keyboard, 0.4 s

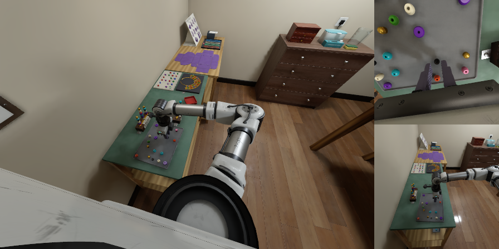R -119 624 411, 0 100 0, 26 0 97, 22. Base. Camera 666, 0 79 62, 100 0 0

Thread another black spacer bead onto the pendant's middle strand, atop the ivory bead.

> a1 f14 w1
